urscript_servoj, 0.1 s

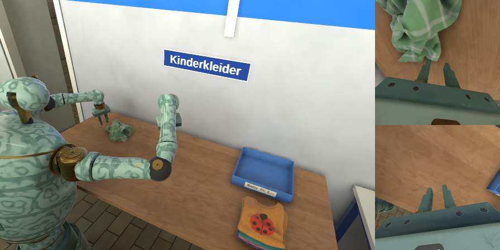R joints 102 73 -58 100 143 -134 36, 494 -422 1075, 25 10 -96, 64 -76 9, 24. L joints 100 22 -91 54 119 -98 -53, 675 197 873, 8 -4 -100, -90 42 -9, 32. Torso joints 233. Base. Camera -298 -842 1665, 80 33 -51, 41 -91 6
servoj([1.7795, 1.2801, -1.0092, 1.7476, 2.5015, -2.3325, 0.6275]) # right
rq_move(199) # right
servoj([1.7499, 0.3903, -1.5963, 0.9493, 2.0717, -1.7074, -0.9220]) # left
rq_move(181) # left
set_torso([0.233])
set_base([0.000, 0.000, 0.0000])

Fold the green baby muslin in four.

servoj([1.7785, 1.2808, -1.0091, 1.7495, 2.5007, -2.3311, 0.6274]) # right
servoj([1.7160, 0.3545, -1.6275, 0.8833, 2.0557, -1.6509, -0.9747]) # left
